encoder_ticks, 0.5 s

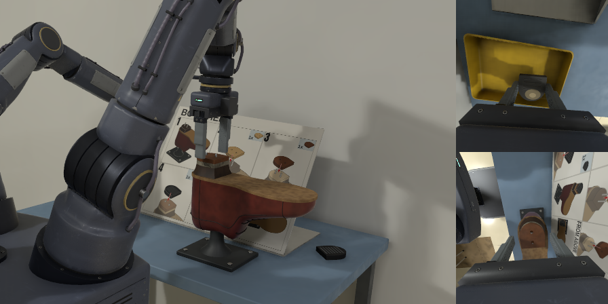R joints -2 15 17 105 -25 70 -59, 404 -167 228, 0 0 -100, 100 -3 0, 74. L joints 7 58 8 61 -30 63 -79, 620 235 41, 0 0 -100, -100 3 0, 55. Torso joints 440. Base. Camera -563 -766 470, 85 49 -21, 51 -86 6
2022,2216,2241,3239,1765,2843,1378,74,2123,2712,2138,2746,1702,2766,1146,55,440,0,0,2048

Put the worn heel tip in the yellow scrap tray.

2025,2217,2238,3256,1760,2818,1381,41,2130,2735,2133,2749,1697,2738,1149,66,440,0,0,2048
